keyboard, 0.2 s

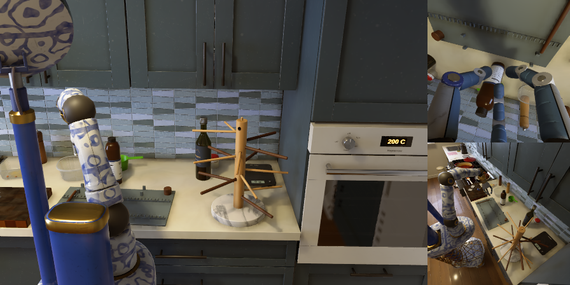R -486 691 1506, 21 95 25, -91 10 41, 25, tips 0 -21 146, 18 11 146, -18 10 147. Base. Camera 906, 1 38 92, 100 -1 0

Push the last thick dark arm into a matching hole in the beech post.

> a34 f53 s14 k5 q6 j1 x1
